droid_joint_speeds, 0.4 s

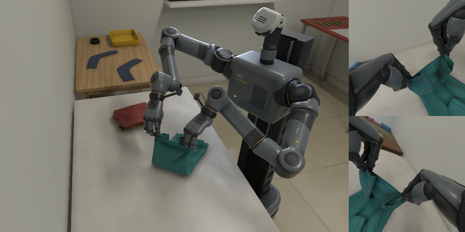R joints 88 86 -90 128 68 -33 49, 567 -127 955, 8 18 -98, 86 49 16, 0, tips 15 41 124, 24 48 124, 6 51 125, -13 48 121. L joints 54 36 -57 129 20 -109 92, 512 5 955, 20 -8 -98, -96 -22 -18, 0, tips 16 -37 124, 24 -50 125, 6 -50 125, -13 -48 121. Torso joints 556. Base. Camera 1088 589 1671, -53 -62 -58, -77 64 2

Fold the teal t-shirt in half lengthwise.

[-0.01, 0.11, 0.00, 0.11, -0.02, 0.00, 0.01, 1.00, 0.000, 0.000, 0.000, 0.000, 0.000, 0.000, 0.000, 0.000, 0.000, 0.000, 0.000, 0.000, 0.00, -0.04, -0.03, 0.06, -0.02, -0.09, 0.05, 1.00, 0.000, 0.000, 0.000, 0.000, 0.000, 0.000, 0.000, 0.000, 0.000, 0.000, 0.000, 0.000, -0.001, 0.000, 0.000, 0.000]
